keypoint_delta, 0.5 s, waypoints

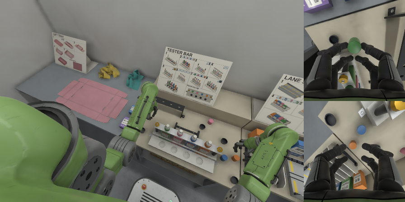R 491 723 190, -1 100 0, -47 0 88, 37, tips 18 -26 146, 18 27 147, -18 26 147, -18 -26 146. L -12 733 438, 0 100 1, 63 -1 77, 28, tips 19 22 147, 18 -22 147, -18 -9 143, -18 10 144. Base. Camera 847, 0 80 60, 100 0 0

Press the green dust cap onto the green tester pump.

R521544496458500501542500501i500500500m500500500r500500500 L570417433491501486509500508t500491497i500512496m500500500r500500500 B500500500
